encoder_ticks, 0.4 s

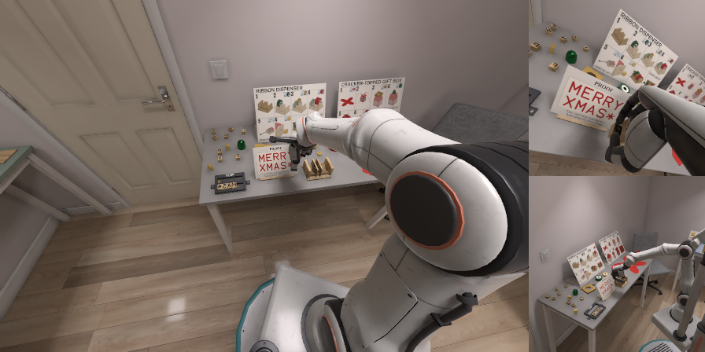R joints -25 9 114 -22 30 16, 581 242 133, -8 -2 -100, 97 22 -8, 12, tips 24 43 155, 25 88 157, 9 64 89, -14 61 80, -31 59 73. Torso joints 460. Base. Camera 14 182 721, 60 21 -77, 33 -95 0
1763,2149,3344,1794,2393,2228,12,24,43,155,25,88,157,9,64,89,-14,61,80,-31,59,73,460,0,0,2048

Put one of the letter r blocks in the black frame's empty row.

1646,2167,3337,1797,2416,2250,0,25,51,152,26,81,154,9,64,89,-14,61,79,-30,59,73,460,0,0,2048
